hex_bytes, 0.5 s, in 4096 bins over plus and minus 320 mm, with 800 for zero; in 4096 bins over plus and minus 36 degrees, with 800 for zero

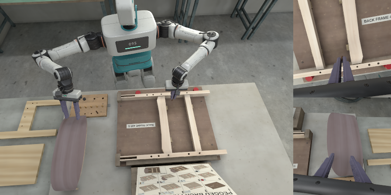R -418 855 344, -6 87 -50, -99 0 12, 54. L 173 951 520, 0 100 0, -100 0 -4, 6. Base. Camera 1911, 0 88 48, 100 0 0

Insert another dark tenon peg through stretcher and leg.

8008008008008008009356A85FB7EF7F57FA9E8FFF800800800
